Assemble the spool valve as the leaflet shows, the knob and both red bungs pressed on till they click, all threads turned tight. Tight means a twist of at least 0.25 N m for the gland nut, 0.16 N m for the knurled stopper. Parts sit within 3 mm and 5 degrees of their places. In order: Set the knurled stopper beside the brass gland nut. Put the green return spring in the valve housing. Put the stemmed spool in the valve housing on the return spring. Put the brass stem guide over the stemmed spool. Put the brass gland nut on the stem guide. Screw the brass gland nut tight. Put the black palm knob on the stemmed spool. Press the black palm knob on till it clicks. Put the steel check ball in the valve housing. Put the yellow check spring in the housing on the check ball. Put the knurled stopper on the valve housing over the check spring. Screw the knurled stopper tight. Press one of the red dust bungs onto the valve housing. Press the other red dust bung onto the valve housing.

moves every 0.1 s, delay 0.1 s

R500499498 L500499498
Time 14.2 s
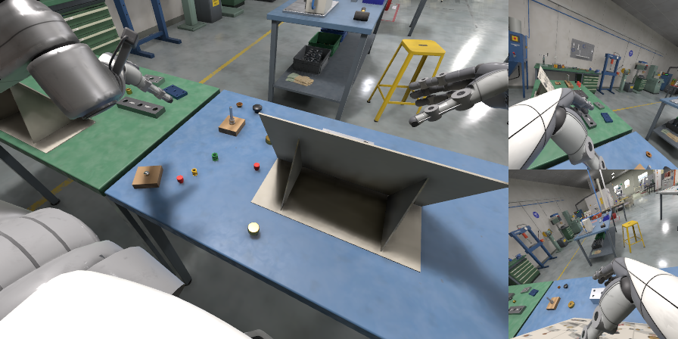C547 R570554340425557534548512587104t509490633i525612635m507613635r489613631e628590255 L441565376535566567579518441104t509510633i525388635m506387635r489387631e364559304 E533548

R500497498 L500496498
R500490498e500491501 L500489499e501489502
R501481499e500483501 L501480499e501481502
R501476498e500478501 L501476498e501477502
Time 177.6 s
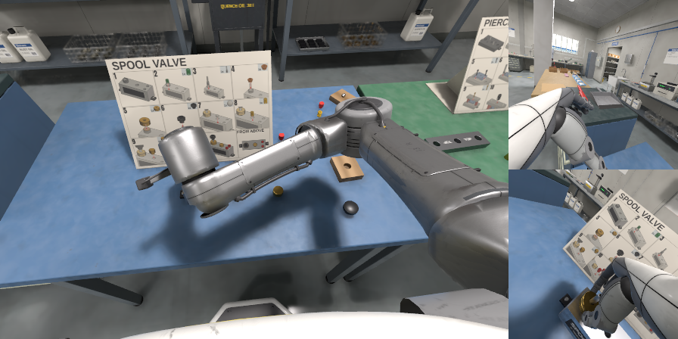C554 R460624335500600500459500591022t514523634i517574635m507548568r489547560e556582337 L364562310486566574598518503104t509510633i525388635m506387635r489387631e349556205 E494554

R501499498500458500500i500501500
R502499499499451501500t500501500i500501500
R502499499499449501500t500499500i500503500e531467507
R502499498499448501500t500498500
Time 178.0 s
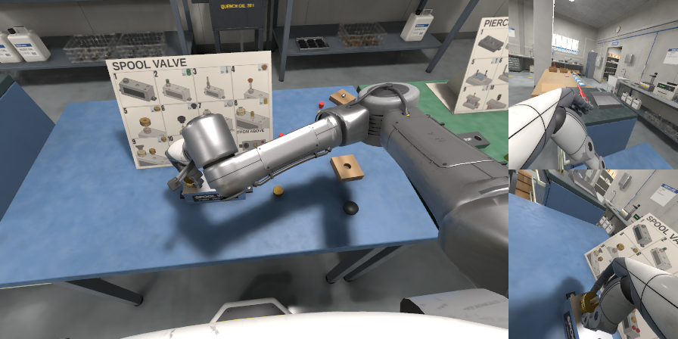C554 R459624334502600500414501551024t514521634i516575635m507548568r489547560e569571341 L364562310486566574598518503104t509510633i525388635m506387635r489387631e348556205 E494554

R501498498499449501500
R501498498498454501500t500500499i500502500m500499504r500498504
R502498499498459501500t500502500i500502500m500498507r500499505
R502497500499461501500m499499509r500499506e481479503
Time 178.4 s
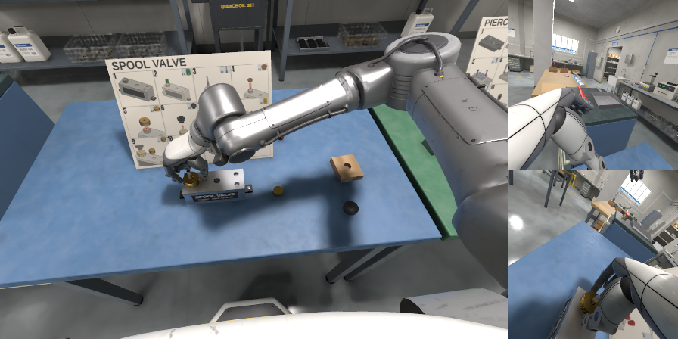C554 R460625334502600501402502481026t514520634i516578635m507548570r489546562e567549344 L364562309486566574598518503104t509510633i525388635m506387635r489387631e349556204 E494554

R502497499499460501500m499500507r500499506e482513501
R502498497498458500500m500500505
R502499496498454500500r500498504
R502499496499450499500m500500503
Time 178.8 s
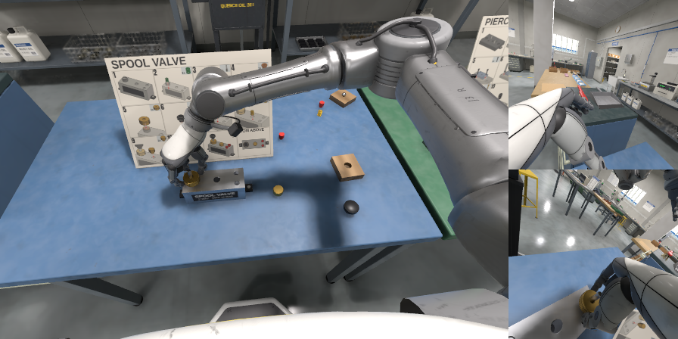C554 R460623334500600501431501427025t514522634i516579635m507547578r489545569e558554344 L364561309486566574598518503104t509510633i525388635m506387635r489387631e348555205 E494554

R503500496500449499500e451509495
R503500496500452499500e450503494
R503500497499470499500m500501503e467501495
R503501498500489499500
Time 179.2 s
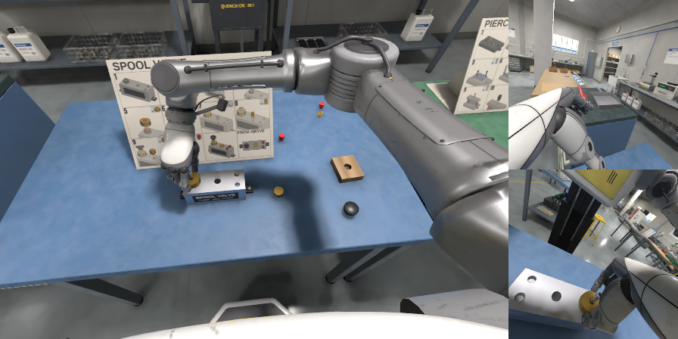C554 R461623334499600500495500400025t514521634i516579635m507547579r489543571e542557342 L364562309486566574598517503104t509510633i525388635m506387635r489387631e349556205 E494554

R503500499
hold
Ri500498500r500500501
Ri500495500
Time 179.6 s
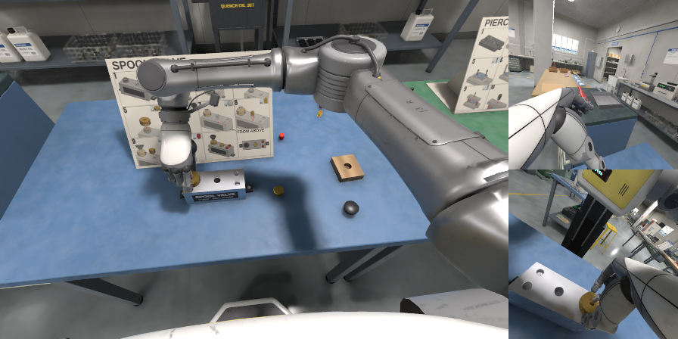C554 R461623334500600500499500400026t514521634i517579635m507547580r489543571e541557342 L364562309486566574598518503104t509510633i525388635m506387635r489387631e349555205 E494554

Rm500500501
Ri499495500m500499500
R502500499500501500500i499495500m500499500
Ri500495500
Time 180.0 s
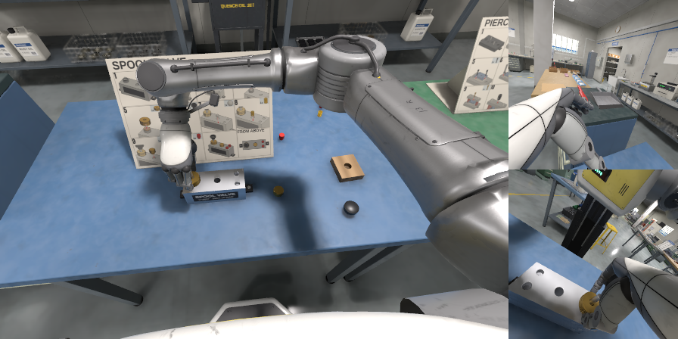C554 R461623334500600500499500400023t514521634i516574636m507547580r489543572e541557342 L364562309486566574598518503104t509510633i525388635m506387635r489387631e349556205 E494554

Rt501509498i501493498m500500499r500500499
R502500500500501500500t501517497i502486496m500500497r500500497
R502500500500505500500t502524494i503480493
R502500499500521500500t502522495m500500497r500500497
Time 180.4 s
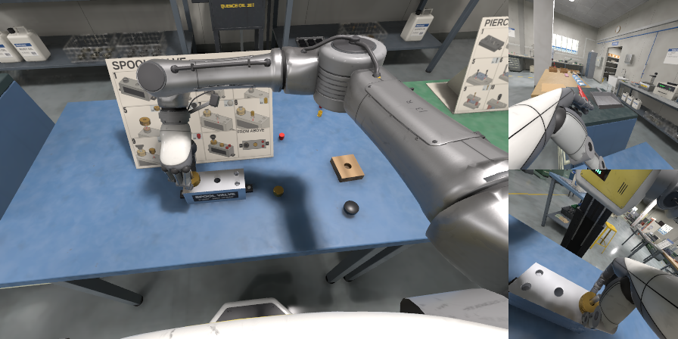C554 R461624334500600501495501400020t514523634i516573635m507547578r489543569e541557342 L364562309486566574598517503104t509510633i525388635m506387635r489387631e349556205 E494554

R502500499500540501500t501522495i503479494m500500497r500500497e537500505
R502500500500549501500t501522495m500500497r500500497
R501500500500551501500t501522495m500500497r500500497e542489503
R501500501500549501500t501521495m500500497r500501497
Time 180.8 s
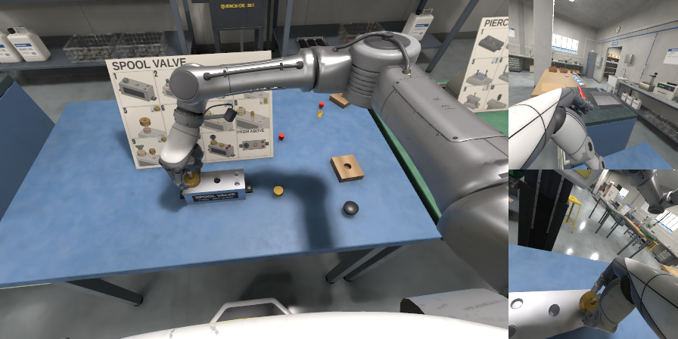C554 R460624334501600501434502425019t514524634i516574635m507547574r489543566e558554344 L364562309486566574598518503104t509510633i525388635m506387635r489387631e349556205 E494554

R501500501500546501500t501521495m500500497r500501497
R501500501500543501500t501520495m500500497r500501497e526493498
R502500500500541502500t501520495i503478493m500500497 Le500501501
R502501500500541502500t501520495i503477493m500501497r500501498
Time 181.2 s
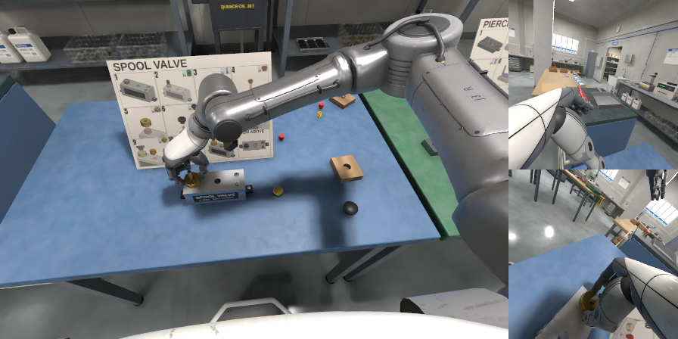C554 R460625335502600500402502481019t514525634i516574636m507547570r489545562e569553344 L364563310486566574598517503104t509510633i525388635m506387635r489387631e349557205 E494554

R501501500500545501500t501520495
R501500500501550501500t501520495i504478493m500501498r500501499
R502500501501553501500t501520495i504477493r500501499
R502500501501553500500t500520495i503478493
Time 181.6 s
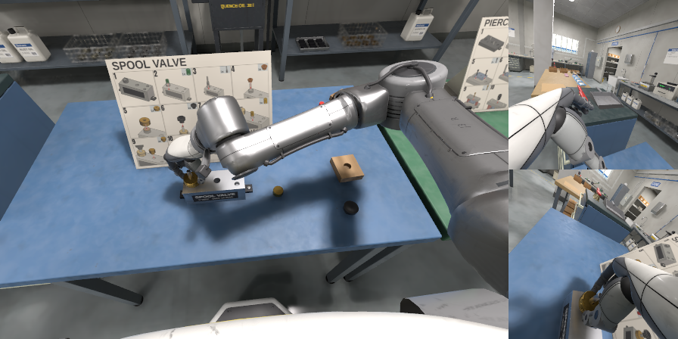C554 R460624335500600499414501551020t514525634i518573635m507548568r489546560e570572340 L364562310486566574598518503104t509510633i525388635m506387635r489387631e349556205 E494554

R502500501501553500500t501520495
R502500500502550500500t501521495
R502500499502531499500t501522494
R500499498501511499500t501522494i503480494
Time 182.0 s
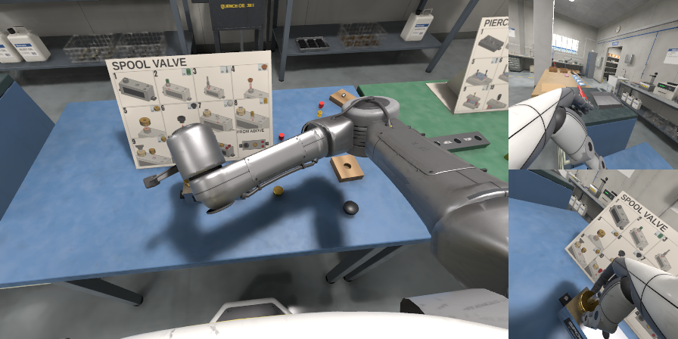C554 R461624335499600500463500593020t514523634i516571635m507548567r489546560e556584337 L364562310486566574598518503104t509510633i525388635m506387635r489387631e349556205 E494554

Rt501522494i503481494
Rt501523494
R500499499500500500500t501523494
Rt501523494
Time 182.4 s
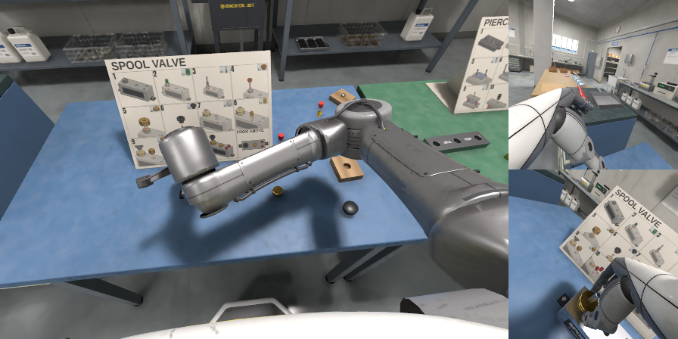C554 R460624335500600500464500593020t514523634i517571635m507548567r489546560e555584337 L364562309486566574598518503104t509510633i525388635m506387635r489387631e348556205 E494554

Rt501523494
Rt501523494
Rt501519496i502484496
R499499498t500508499i500493499
R499499498500500500500t500499500i500501500
R499500497500489500500
R499500497500474500500
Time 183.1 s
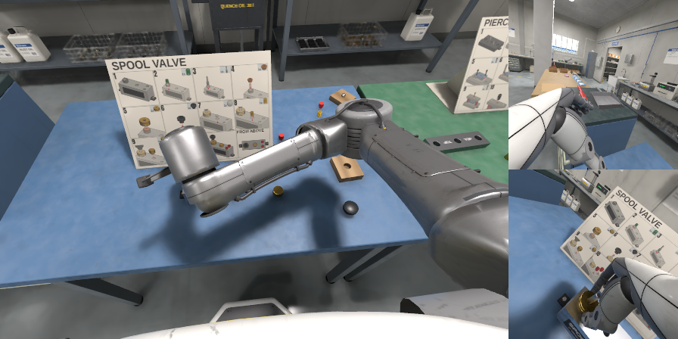C554 R460624335500600500461500592023t514521634i517573635m507548567r489546560e557583337 L364562309486566574598518503104t509510633i525388635m506387635r489387631e349556205 E494554

R500499498500465501500t500500499i501500500
R501499499500464501500t500498500i501501500e530479506
R501498499500476501500t499497500i500502500
R501498498499491501500
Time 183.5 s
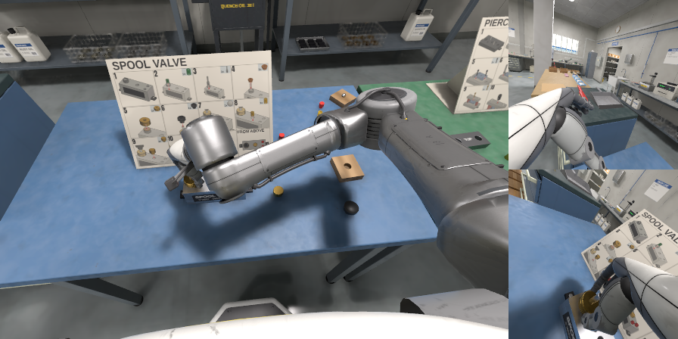C554 R460624335501600501425500567025t514520634i517575635m507548567r489546560e566577339 L364562309486566574598518503104t509510633i525388635m506387635r489387631e349556205 E494554

Rt500499500
Rt500502500i499503500m500499506r500498505
Ri499500500m500499513r500497511
Rt501506500i499496500
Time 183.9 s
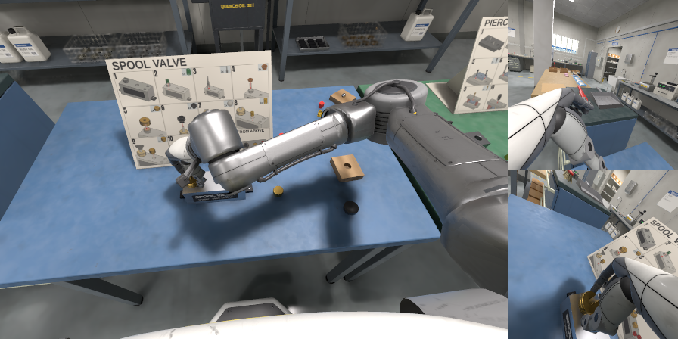C554 R460624335500600500420500560027t513519634i517577635m507547571r489545563e568575339 L364562309486566574598517503104t509510633i525388635m506387635r489387631e349556205 E494554

R500499499t501506500
Ri500495500
R500499499500501500500t500505499i501495499
Rt502522495i503480494m500500498r500501498
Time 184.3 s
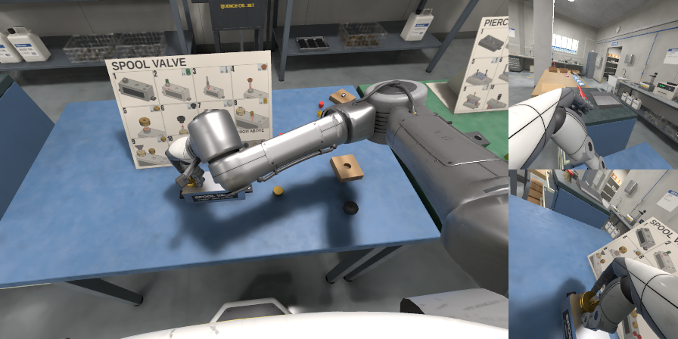C554 R460624335500600500420500561023t514522634i516574636m507547580r489543571e567575339 L364562309486566574598518503104t509510633i525388635m506387635r489387631e349556205 E494554

Rt504537488i506467487m500500496r500500497
Rt504539486i506466485r500500497
R501499498500501500500t505542484i507463483m500500497r500500497
Rt504542484m500500497r500500497
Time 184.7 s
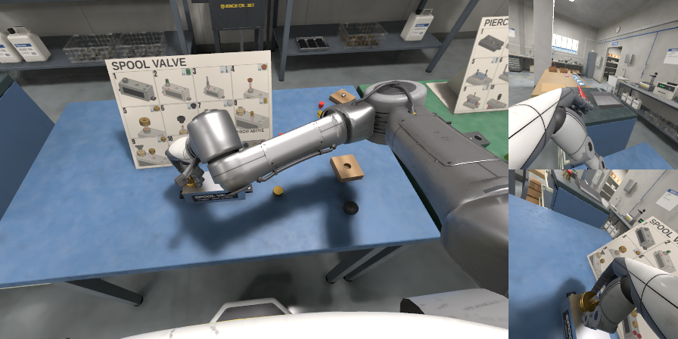C554 R460624335500600500421500561020t514524634i516572635m507547576r489543568e567576339 L364562309486566574598518503104t509510633i525388635m506387635r489387631e349556205 E494554

R500499499t504541484m500500497r500500497
Rt504541484m500500497r500501497
R500499499501501500500t504541484m500500497r500501497
Rt504541484m500500497r500501497
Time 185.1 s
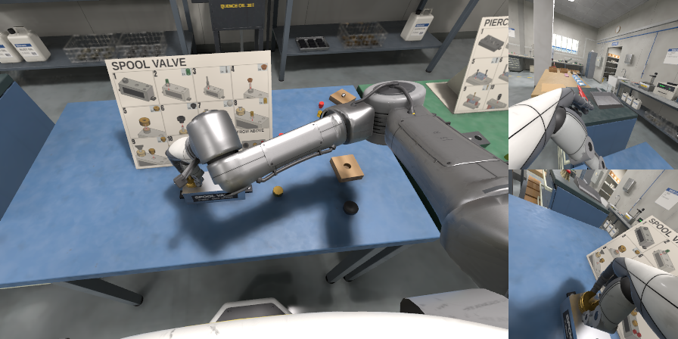C554 R460624335500600500422500562020t514524634i517572635m507547573r489544564e566576339 L364562309486566574598518503104t509510633i525388635m506387635r489387631e348557205 E494554

Rt504541484m500500497r500501497
R500499499500505501500t504541484m500500497
R500499499500511501500t504541484m500501498r500501499
R500499499500515500500t504541484m500501498r500501499
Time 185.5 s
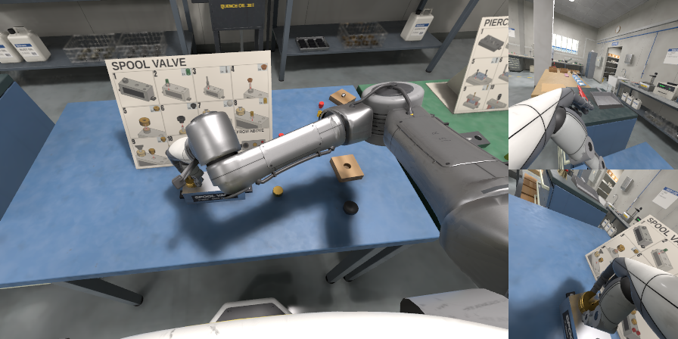C554 R459624335500600500424500566020t514524634i517572635m507548569r489545561e566577339 L364562309486566574598518503104t509510633i525388635m506387635r489387631e348557205 E494554

R500499499500518500500t505541484
R501499499500513500500t504541484
R501499500500506500500t504541484
Rt505541484
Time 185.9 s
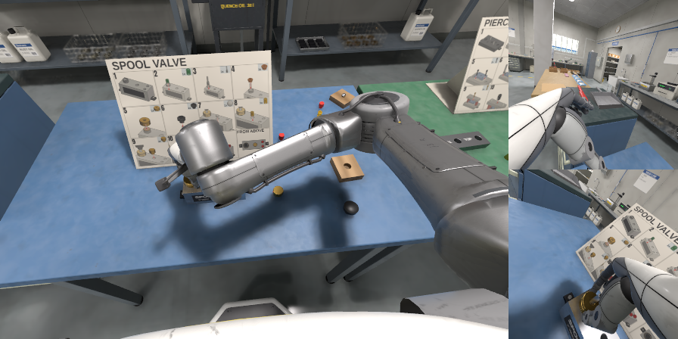C554 R460624335500600500440500580020t514524634i518572635m507549568r489546560e562581338 L364562309486566574598517503104t509510633i525388635m506387635r489387631e349556205 E494554

Rt505541484
Rt505541484
Rt505541484
R501499500500502500500t505541484
R501499500500506500500t505541484
R501499500500508500500t506541484
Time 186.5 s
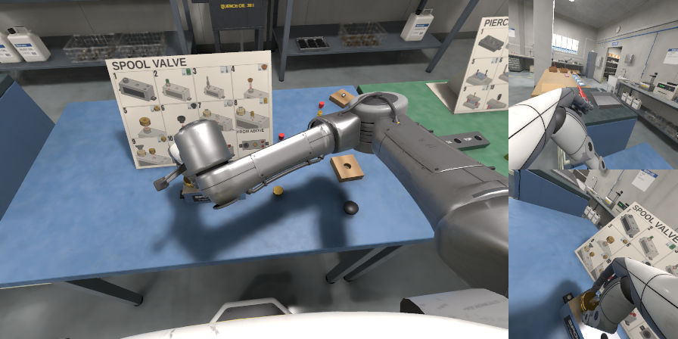C554 R460624335500600500442500581020t514524634i518571635m507549567r489546560e561581338 L364562310486566574598518503104t509510633i525388635m506387635r489387631e349556205 E494554

Rt506541484
Rt506542483
Rt506542483
Rt506542483
R501499499501503500500t506541483
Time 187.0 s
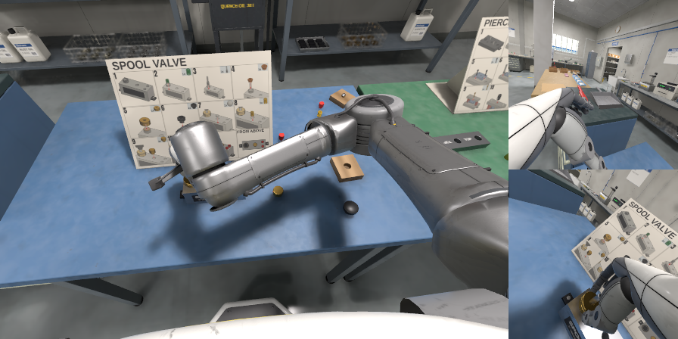C554 R460624335500600500446500584020t514524634i518571635m507549567r489546560e560582338 L364562310486566574598518503104t509510633i525388635m506387635r489387631e349556205 E494554

R501499500501507500500t506541484
R501499500500508500500t506541484
Rt506541484
Rt507542484
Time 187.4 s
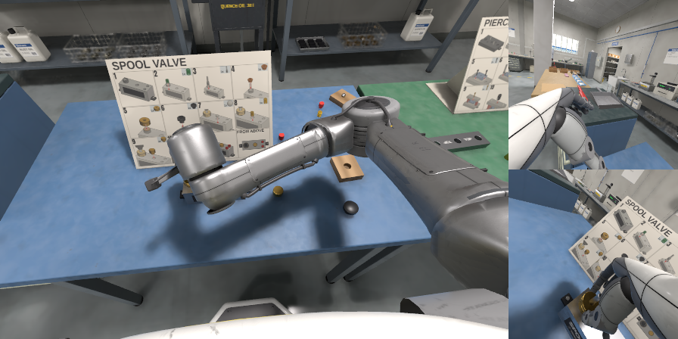C554 R460624335500600500451500587020t514523634i518571635m507549567r489546560e558583337 L364562310486566574598518503104t509510633i525388635m506387635r489387631e349556205 E494554

Rt507542484
R501499499500502500500t507542484
Rt507542484
Rt507542484
R501499499500503500500t507542484
R501499499500506500500e492499500
R501499500500508500500
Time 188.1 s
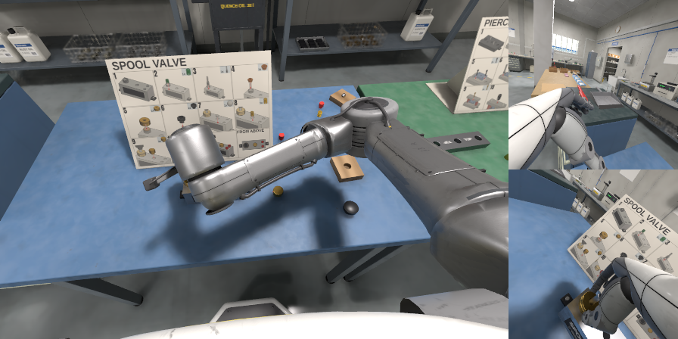C554 R460624335500600500454500589020t514524634i518571635m507549567r489546560e557583337 L364562309486566574598518503104t509510633i525388635m506387635r489387631e349556205 E494554

hold
hold
R501499499500506500500
R501499499500509500500
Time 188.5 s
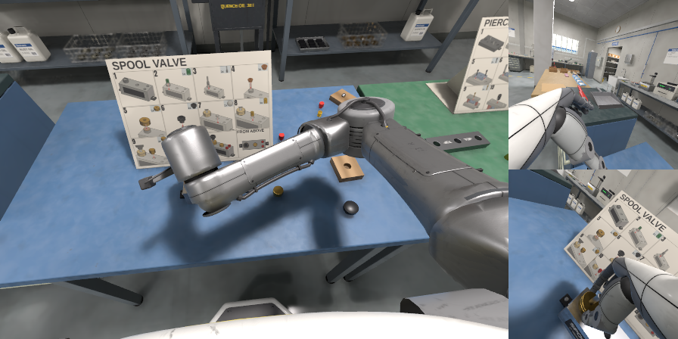C554 R460624335500600500459500591020t514524634i519571635m507549567r489546560e555583337 L364562310486566574598518503104t509510633i525388635m506387635r489387631e349556205 E494554

R500499499500507500500
hold
hold
R501499499500505500500
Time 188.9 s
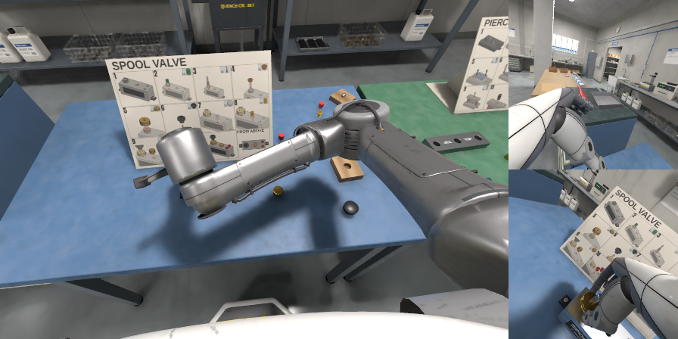C554 R460624335500600500465500594020t514523634i519571635m507549567r489546560e554584337 L364562310486566574598518503104t509510633i525388635m506387635r489387631e349556205 E494554

R501499500500509500500
hold
hold
Rt509543483i504465484
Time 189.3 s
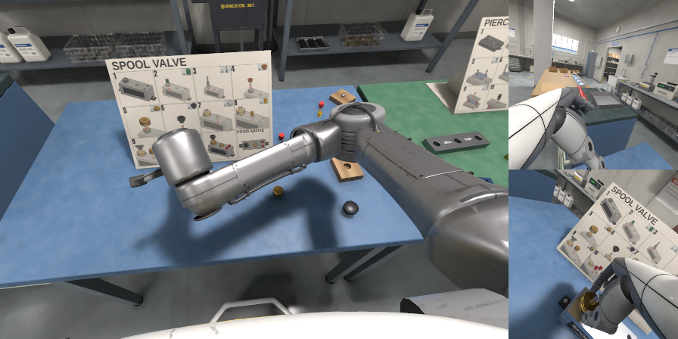C554 R460624335499600500471500596020t514523634i519571635m507549567r489546560e552585336 L364562310486566574598517503104t509510633i525388635m506387635r489387631e349556205 E494554

hold
R502499500500500500500
hold
hold
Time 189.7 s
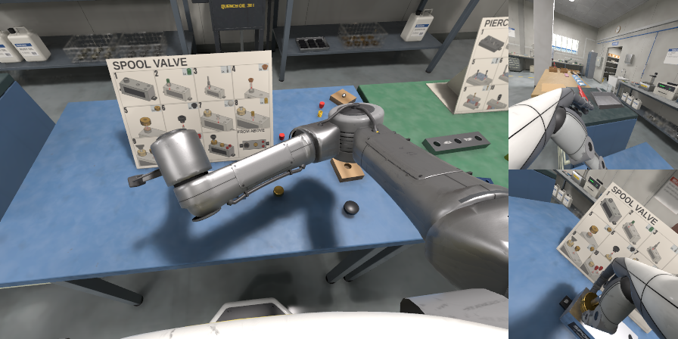C554 R459624335499600500471500596019t514524634i517571635m507549567r489546560e552585336 L364562310486566574598518503104t509510633i525388635m506387635r489387631e349556205 E494554

hold
R504499501500501500500t508536487i504469487
R505499501500502499500t503516496i501487496
Rt500499500i499500500
Ri498500500
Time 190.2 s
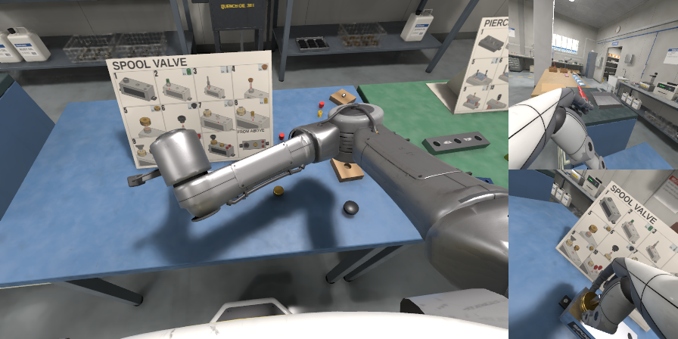C554 R460624335500600499473500596020t514524634i519572635m507549567r489546560e552585336 L364562310486566574598517503104t509510633i525388635m506387635r489387631e349556205 E494554

Ri499500500
Rt500501500i499500500
Rt500500499i499501500
R501497499501499500500t500496499i500506499m500499503r500499502
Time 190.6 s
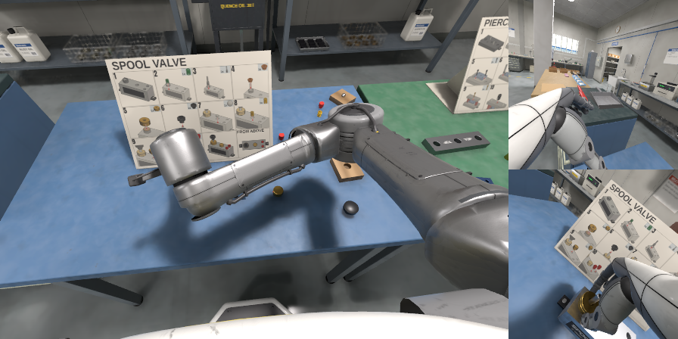C554 R460624335500600500473501596024t514521634i517574636m507549567r489546560e552585336 L364562310486566574598518503104t509510633i525388635m506387635r489387631e349556205 E494554

R500485499501494500500t499494500i499511500m500499506r500499506
R501473499500488500500t498492500i499513500m499500507r500499507
R501473499500484500500t499492500i499512500m499500507r500499506
R501479499501483499500m500500506r500499505
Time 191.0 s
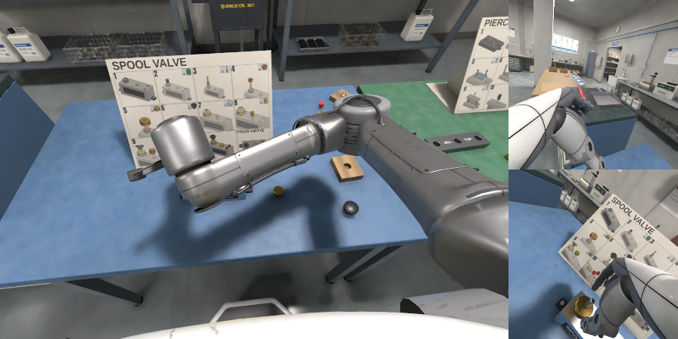C554 R460615335501600501458500591039t512513634i516588635m507548575r489545567e555579338 L364562310486566574598517503104t509510633i525388635m506387635r489387631e349556205 E494554

R502483499501483498500m500499505r500499504e511480507
R504485500501482498500r500499503e514480506
R507486500501482499500e520482505
R512488501501482499500t500500501e524485503
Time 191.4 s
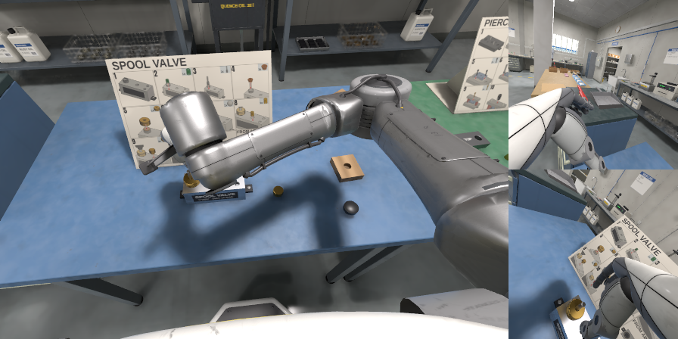C554 R461609335503600503435500576043t512510633i516592635m507547580r489543571e561571341 L364562309486566574598517503104t509510633i525388635m506387635r489387631e349556205 E494554

R520493502502482499500
R527498503502482499500
R532501504502482499500
R535502504502483500500
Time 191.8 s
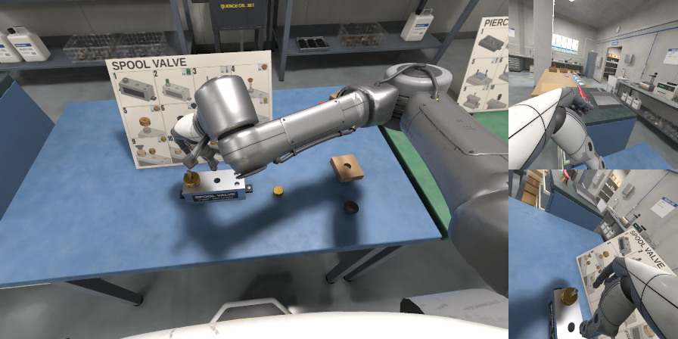C554 R472607337504600508417499555043t512510634i516592635m507547580r489543571e578567340 L364562309486566574598517503104t509510633i525388635m506387635r489387631e349557205 E494554

R536503504501483500500
R537503505501482499500
R538503505502482499500
R539504504502483500500
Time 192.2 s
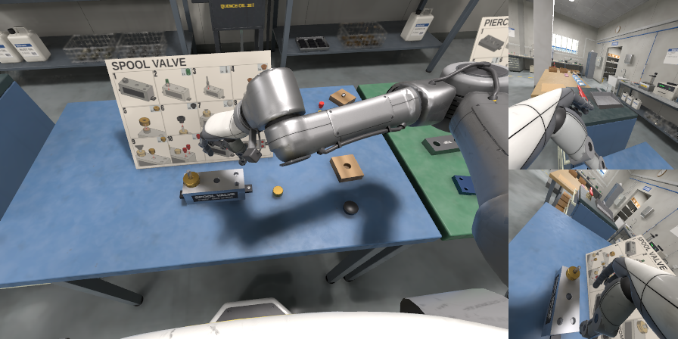C554 R487609340502599512405498531043t512510634i516592635m507547580r489543571e599563334 L364562309486566574598517503104t509510633i525388635m506387635r489387631e349557205 E494554

R541505503502483500500
R544506503502482500500e545474475
R547507503502482500500
R550508502502483500500
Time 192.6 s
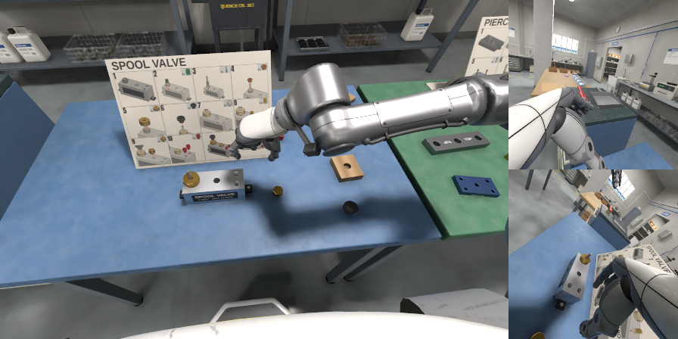C554 R506612341498599516400497504043t512510634i516592635m507547580r489543571e619553322 L364562309486566574598518503104t509510633i525388635m506387635r489387631e348557205 E494554

R552509501502483500500
R553509500502483500500
R554510497502484500500
R553511493503484500500
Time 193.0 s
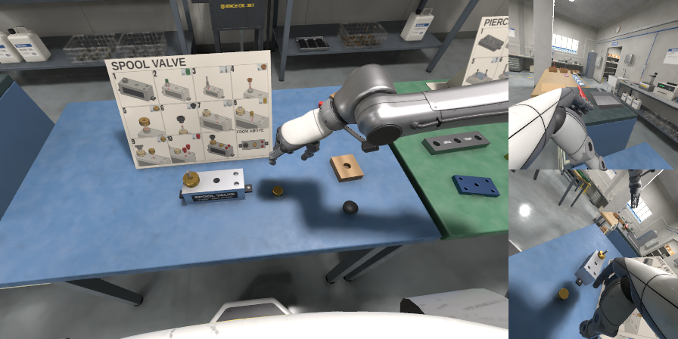C554 R528616341492598520403497478043t512510634i516592635m507547580r489543571e633541307 L364562310486566574598518503104t509510633i525388635m506387635r489387631e348557205 E494554

R550511486502484500500
R548510479502484500500
R546511472502485500500
R543512468501486500500
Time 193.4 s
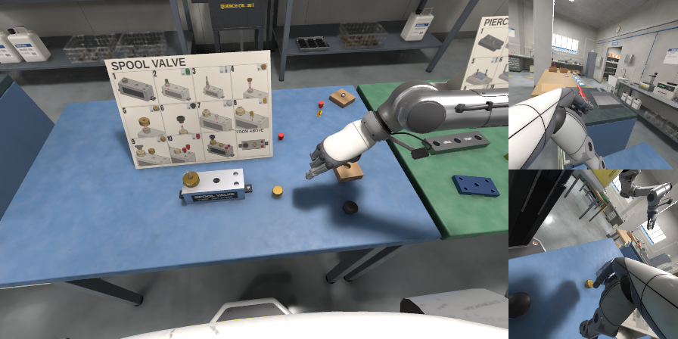C554 R549621333485596523411497455043t512510634i516592635m507547580r489543571e643535291 L364562310486566574598518503104t509510633i525388635m506387635r489387631e348557205 E494554

R539515467501488500500
R534518469501489500500
R523518479500492500500
R512515489499496499500
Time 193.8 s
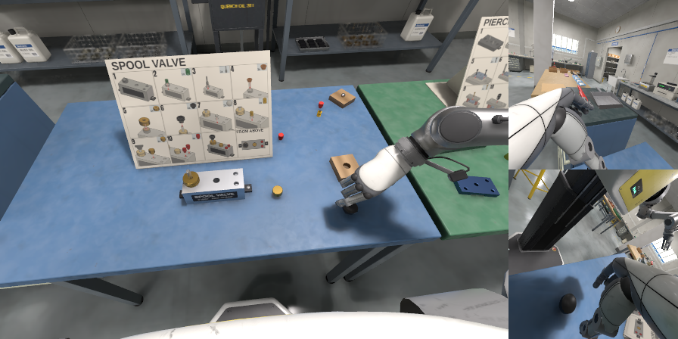C554 R562628322480595523419497442043t512510634i516592635m507547580r489543571e647533280 L364562310486566574598518503104t509510633i525388635m506387635r489387631e348557205 E494554

R504509495499498499500
R501503498
hold
R501500498
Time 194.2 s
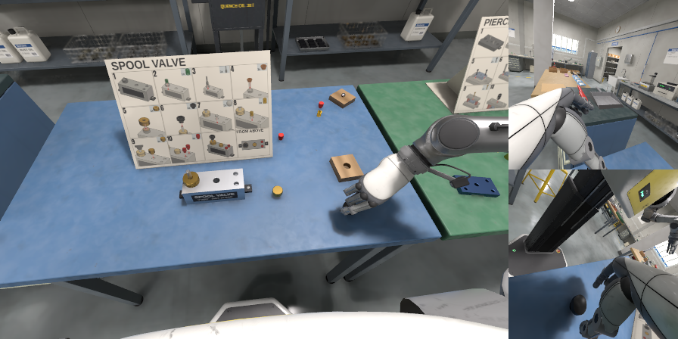C554 R564630321481596522420497441043t512510634i516592635m507547580r489543571e648534280 L364562310486566574598518503104t509510633i525388635m506387635r489387631e348556205 E494554

hold
hold
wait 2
R499500499
hold
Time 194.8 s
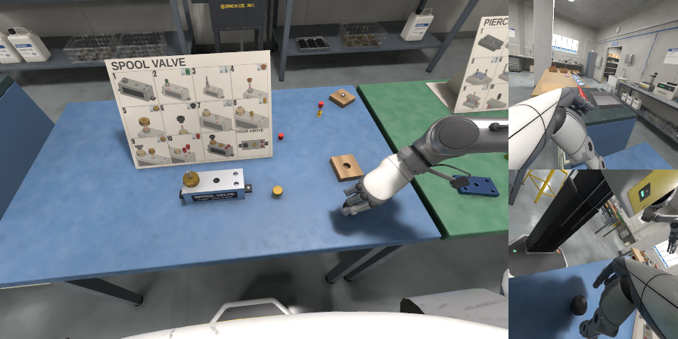C554 R564630321481596522420497441043t512510634i516592635m507547580r489543571e647535281 L364562310486566574598518503104t509510633i525388635m506387635r489387631e348556205 E494554

hold
hold
R499508499i500495501e499503505
R499517499t500502500i500494501e498507509
R500518499i500495500
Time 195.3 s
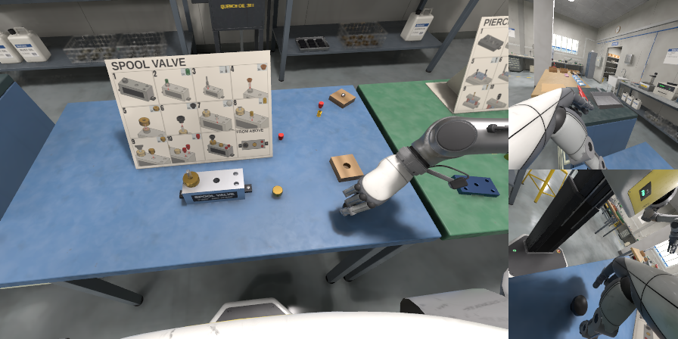C554 R563633321481596522420497441042t512510634i516589636m507547580r489543571e647536283 L364562310486566574598518503104t509510633i525388635m506387635r489387631e348556205 E494554

R500513499i500495500
R501507499t500501500i500495500
Rt500502500i500495500
R500499499i500494500
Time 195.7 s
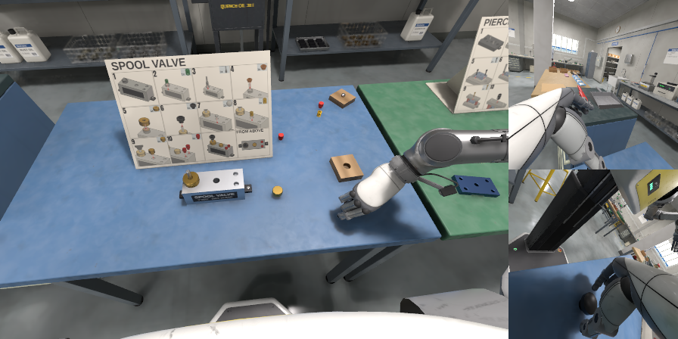C554 R563638320481596522420497441037t512512634i516583636m507547580r489543571e647539284 L364562310486566574598518503104t509510633i525388635m506387635r489387631e348557205 E494554

Rt500502500i500494500
Rt501503500i500494500
Rt501503500i500494500
Rt501504500i500494500
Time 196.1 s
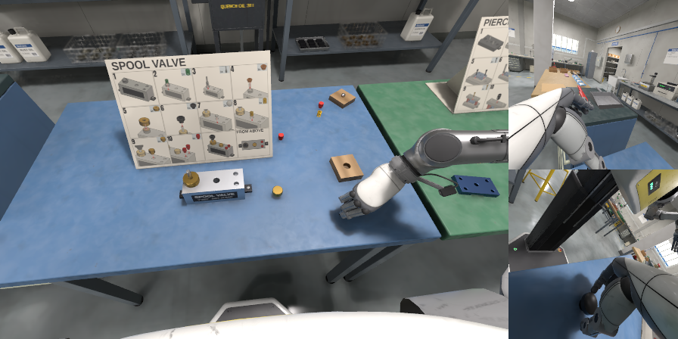C554 R563638320481596522420497441031t513514634i516576636m507547580r489543571e647539284 L364562310486566574598518503104t509510633i525388635m506387635r489387631e348557205 E494554

Rt501505500i500494500
Rt501505500i500493500
Rt501505500i500493500
Rt500502500i500497499
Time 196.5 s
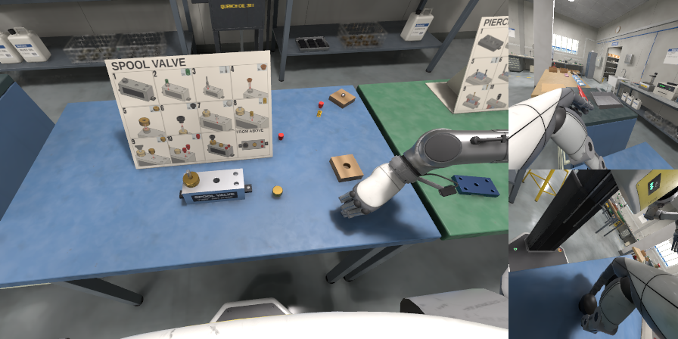C554 R563638320481596522420497441023t513519634i516570636m507547580r489543571e647539284 L364562310486566574598518503104t509510633i525388635m506387635r489387631e348557205 E494554

Rt501508499i501492497m500500499r500500499
Rt501515497i502487495m500500497r500500497
Rt501518497i502484495
Rt501518497m500500496r500500497
